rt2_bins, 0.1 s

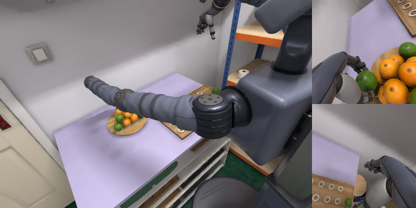R 500 -60 453, 0 0 -100, 100 0 0, 96, tips 15 -12 123, 21 106 124, 4 106 125, -13 107 122, -28 104 102. L 660 440 119, 0 -1 -100, -50 87 -1, 42, tips 15 -18 124, 24 -75 125, 6 -75 125, -10 -43 56, -22 -42 51. Base. Camera -197 464 706, 75 -23 -62, -38 -92 -11

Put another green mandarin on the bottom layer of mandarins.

0 128 128 128 128 128 128 0 128 128 128 128 128 128 128 128 128 128 128 128 128 128 128 127 127 121 128 128 128 182 128 128 128 128 128 128 128 128 128 128 128 128 128 128 128 128 128 128
